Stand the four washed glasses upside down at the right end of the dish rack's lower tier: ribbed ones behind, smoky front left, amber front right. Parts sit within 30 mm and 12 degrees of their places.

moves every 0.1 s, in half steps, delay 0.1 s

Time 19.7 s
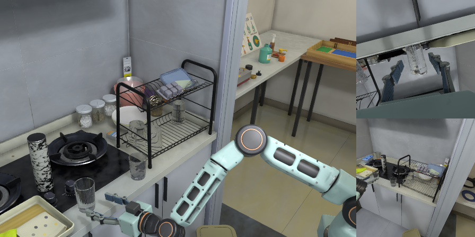C529 R446709472416514553446500416080e561645473

R506498499501500502500
R508496498503500505500
R485508511509500516500
R460522526513500522500e474574492
R449528532515498521500
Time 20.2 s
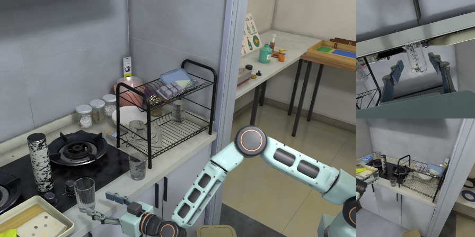C529 R446709473416507553446500416080e560648472

R452520533514498520500
R458514527510500513500
R467508519504500507500
R481502511
hold
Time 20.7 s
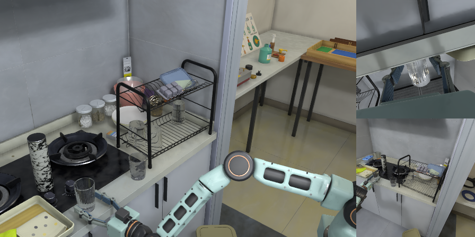C529 R433714480416490553446500416080e555665468

hold
hold
R500500500500500500460
R500500500500500500460
R500500500500500500460
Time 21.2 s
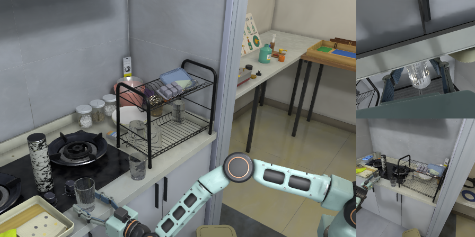C529 R433714481416490553447500415074e555666468

R500500500500500500460
R500500500500500500460
R500500500500500500490
R500500500500500500490
R500500500500500500490
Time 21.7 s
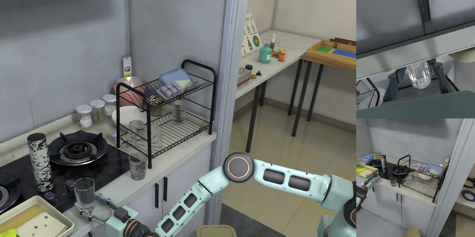C529 R433714481416490553447500415059e555666468

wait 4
R500480500
R504458500
R530442492501500497500
R560444484502500492500e528416528
R588456484507502484500e538406529
